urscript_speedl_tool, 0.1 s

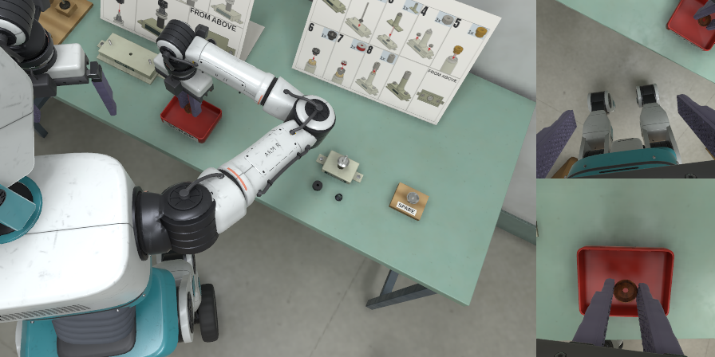R -133 980 549, 0 100 0, 80 0 -60, 29. L -319 759 409, 0 100 0, 99 0 14, 128. Base. Camera 1044, 6 94 35, 100 -6 0

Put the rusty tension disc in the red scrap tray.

speedl(in_tool([0.000, 0.000, 0.092, 0.00, 0.00, 0.00]), a=5) # right
rq_move(207) # right
speedl(in_tool([0.000, 0.000, 0.000, 0.00, 0.00, 0.00]), a=5) # left
rq_move(0) # left
set_base([0.000, 0.000, 0.00])
